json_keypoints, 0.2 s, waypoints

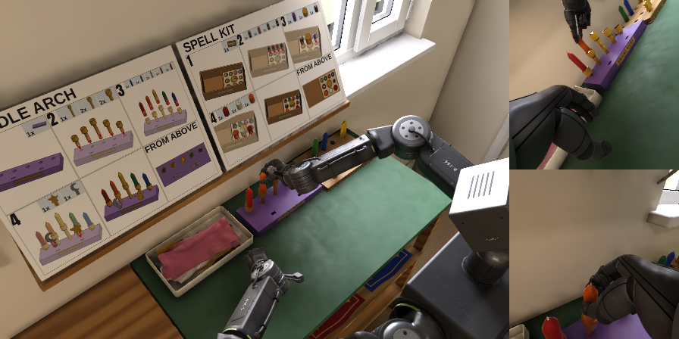R 665 7 147, 47 39 -79, 67 -74 3, 14, tips 13 27 104, 19 53 105, 5 54 105, -8 35 47, -18 35 42. L 467 187 69, 15 -8 -99, -87 45 -17, 38, tips 13 -14 105, 18 -64 105, 3 -64 105, -10 -65 102, -23 -67 92. Base. Camera 19 597 1091, 53 -45 -72, -65 -76 0
{"right": {"points": [608.1, -40.2, 241.9, 653.6, 19.5, 146.7, 676.3, -5.6, 147.9], "thumb": [12.7, 26.9, 103.5], "index": [19.3, 53.0, 104.7], "middle": [4.9, 53.7, 104.7], "ring": [-8.1, 35.3, 47.2], "little": [-18.3, 35.3, 42.4]}, "left": {"points": [448.9, 196.4, 187.1, 441.9, 200.4, 64.0, 492.2, 174.2, 73.7], "thumb": [12.7, -14.2, 104.6], "index": [17.9, -64.3, 105.1], "middle": [3.4, -64.4, 105.3], "ring": [-10.5, -64.6, 101.8], "little": [-22.6, -67.0, 92.1]}, "base": [0.0, 0.0, 0.000]}

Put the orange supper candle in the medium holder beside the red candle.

{"right": {"points": [608.6, -40.2, 241.4, 653.3, 20.3, 146.2, 677.5, -6.4, 147.4], "thumb": [12.6, 25.5, 103.7], "index": [19.6, 54.7, 104.8], "middle": [5.0, 55.4, 104.9], "ring": [-8.0, 34.8, 47.2], "little": [-18.1, 35.3, 42.3]}, "left": {"points": [449.1, 196.2, 187.1, 441.9, 200.4, 63.9, 492.4, 174.2, 73.6], "thumb": [12.6, -14.1, 104.6], "index": [17.9, -64.4, 105.1], "middle": [3.4, -64.5, 105.3], "ring": [-10.4, -63.9, 101.8], "little": [-22.7, -67.2, 92.1]}, "base": [0.0, -0.1, 0.000]}
